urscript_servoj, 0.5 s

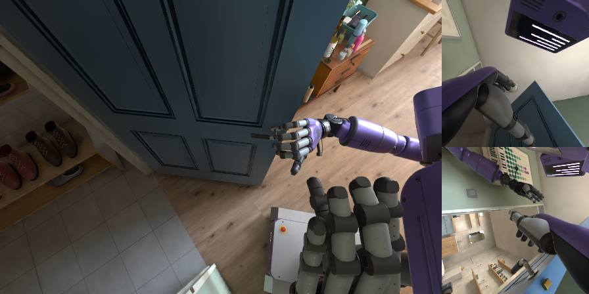R joints -35 12 21 128 -41 48 35, 502 -365 1027, 96 26 -11, -7 59 80, 0, tips 113 167 140, 40 140 183, 8 147 195, -23 137 185, -56 120 159. L joints 27 13 -40 138 -4 3 51, 442 -82 1501, 25 -93 28, 5 -28 -96, 168, tips 26 19 216, 37 -183 218, 7 -183 219, -22 -184 213, -49 -181 180. Torso joints 526. Camera 599 28 1867, 12 -39 -91, -98 -18 -5
servoj([-0.6128, 0.2115, 0.3603, 2.2273, -0.7093, 0.8464, 0.6062]) # right
rq_move(255) # right
set_thumb([0.113, 0.167, 0.140]) # right
set_index([0.040, 0.140, 0.183]) # right
set_middle([0.008, 0.147, 0.195]) # right
set_ring([-0.023, 0.137, 0.185]) # right
set_little([-0.056, 0.120, 0.159]) # right
servoj([0.4681, 0.2199, -0.7007, 2.4042, -0.0651, 0.0456, 0.8873]) # left
rq_move(0) # left
set_thumb([0.026, 0.019, 0.216]) # left
set_index([0.037, -0.183, 0.218]) # left
set_middle([0.007, -0.183, 0.219]) # left
set_ring([-0.022, -0.184, 0.213]) # left
set_little([-0.049, -0.181, 0.180]) # left
set_torso([0.526])

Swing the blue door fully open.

servoj([-0.6100, 0.2253, 0.3421, 2.2287, -0.6870, 0.8005, 0.5659]) # right
set_thumb([0.112, 0.167, 0.140]) # right
servoj([0.4693, 0.2204, -0.7004, 2.4042, -0.0644, 0.0459, 0.8881]) # left
set_thumb([0.026, 0.018, 0.216]) # left
set_index([0.037, -0.182, 0.218]) # left
